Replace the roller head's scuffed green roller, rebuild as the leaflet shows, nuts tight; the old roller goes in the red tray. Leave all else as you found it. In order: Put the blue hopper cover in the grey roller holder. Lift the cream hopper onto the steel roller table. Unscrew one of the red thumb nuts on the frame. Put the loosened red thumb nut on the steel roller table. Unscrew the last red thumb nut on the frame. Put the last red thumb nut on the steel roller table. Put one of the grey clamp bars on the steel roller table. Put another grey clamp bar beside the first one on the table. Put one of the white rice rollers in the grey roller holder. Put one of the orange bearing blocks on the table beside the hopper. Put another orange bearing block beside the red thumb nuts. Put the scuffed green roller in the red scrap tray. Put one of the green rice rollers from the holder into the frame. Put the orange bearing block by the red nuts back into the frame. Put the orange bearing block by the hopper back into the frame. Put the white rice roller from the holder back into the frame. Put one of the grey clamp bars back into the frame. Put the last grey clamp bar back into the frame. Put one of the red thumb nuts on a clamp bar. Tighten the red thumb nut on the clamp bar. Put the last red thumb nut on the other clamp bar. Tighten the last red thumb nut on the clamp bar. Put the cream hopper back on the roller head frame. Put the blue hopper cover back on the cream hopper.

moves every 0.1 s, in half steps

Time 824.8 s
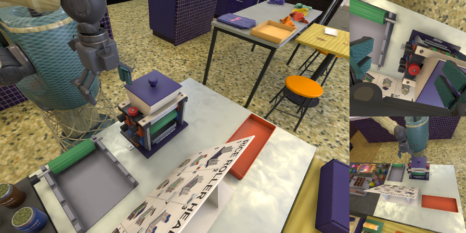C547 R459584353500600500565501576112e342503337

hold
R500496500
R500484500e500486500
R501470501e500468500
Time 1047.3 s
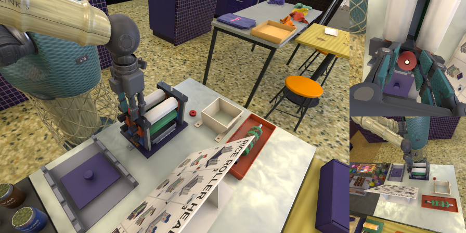C547 R475600351499600499573500432037e375494304

R499500501500454500500e496526479
R499500501500406500500
R500502500500390500500e498550463
R501500501500390500500
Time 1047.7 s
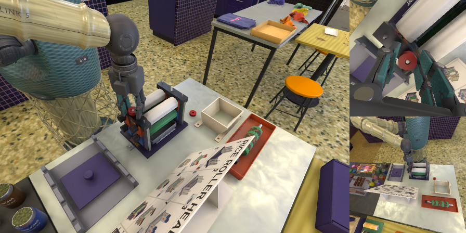C547 R475600351500600499599500490037e375501298

R501500501500390500500e501548466
R500498500501392501500
R500502500501392501500e503542475
R500502500500394500500e505542479
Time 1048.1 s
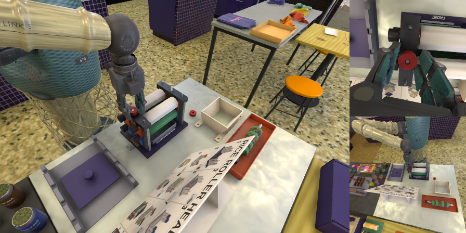C547 R475600351500600500576501565037e375511292

R500500503500394500500
R500498503500394500500e503534483
R500500500500394500500
R500502500500394500500e503534483
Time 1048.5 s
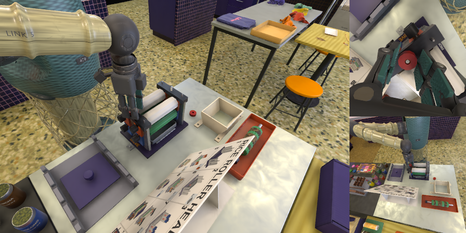C547 R475600351500600500507500600037e375518288

R500500500500394500500
R501500501500394500500e503532486
R500500503499392501500
R500500500499394501500e504530487
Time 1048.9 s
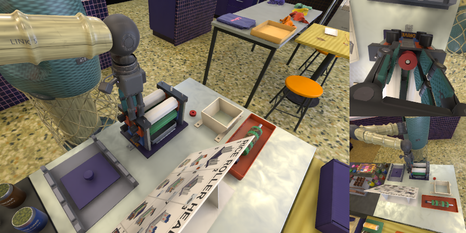C547 R475600351500600499433500575037e376524285

R500500500500394500500
R500500500501394501500e503530489
R500498503500394500500
R501500501500394500500e503526492
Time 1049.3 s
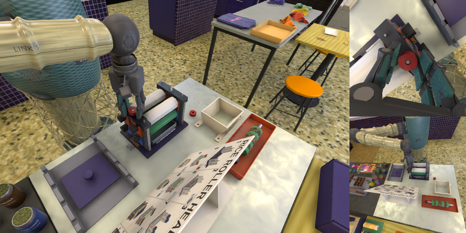C547 R475600351500600499401500515037e377530283

R501500501500394500500
R500502500501394501500e503524492
R500500500500394500500e503526492
R499500501500394500500
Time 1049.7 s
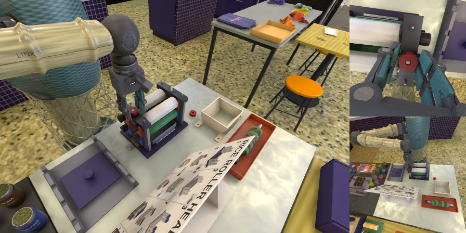C547 R475600351500600499426499432037e377536281

R499500501500394500500e504526493
R501498501500392500500
R501500501500392500500e506524494
R500500500499394501500
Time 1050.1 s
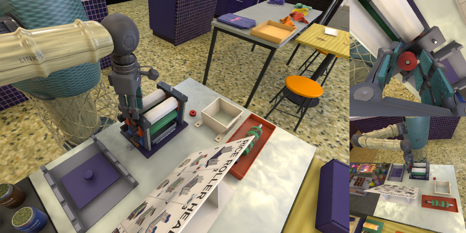C547 R475600351500600499497499400037e378540280

R499502501500396503500e504518496
R500500503501430501500
R500500500500472500500
R500498500
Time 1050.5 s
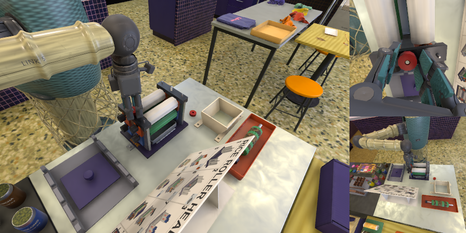C547 R475600351500600499538499408037e378543279

R500498503500500500463
R501500501
hold
R500500500
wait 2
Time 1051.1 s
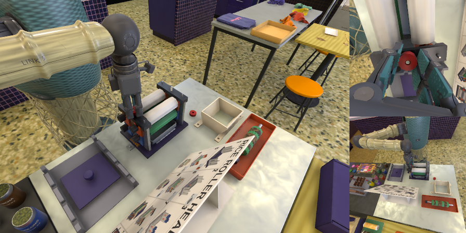C547 R475600351499600499538499408029e379543279

R500500500500544500500e499494501
R500500500500590500500e497488503
R500500500500606500500
R500500500499606499500e496480504
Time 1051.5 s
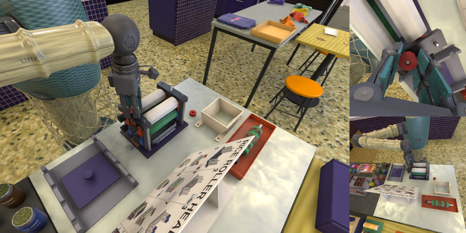C547 R475600351499600499487499401029e378540280

R500500500499606499500
R499500501499608499500e497480506
R499500501499608499500
R499500501500606500500e497476508
